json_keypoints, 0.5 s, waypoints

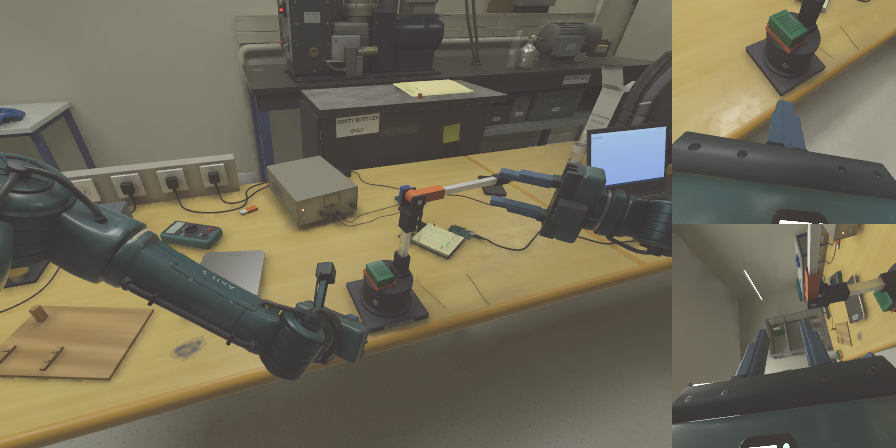R 603 -248 1102, 48 87 0, 0 0 -100, 40. L 485 -3 893, 68 -34 -65, -44 -90 0, 0. Base. Head 3 34. Camera 117 5 1352, 82 4 -56, 5 -100 0
{"right": {"points": [544.5, -352.9, 1102.1, 602.8, -247.9, 1131.9, 602.5, -247.9, 1071.9]}, "left": {"points": [402.8, 37.9, 970.5, 480.6, -11.5, 893.0, 489.4, 6.5, 892.9]}, "base": [0.0, 0.0, 0.000], "head": [0.052, 0.600]}

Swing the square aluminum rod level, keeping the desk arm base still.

{"right": {"points": [543.9, -352.0, 1102.0, 601.7, -246.8, 1131.7, 601.3, -246.7, 1071.6]}, "left": {"points": [402.3, 38.3, 970.4, 479.8, -11.2, 892.7, 488.8, 7.3, 892.6]}}
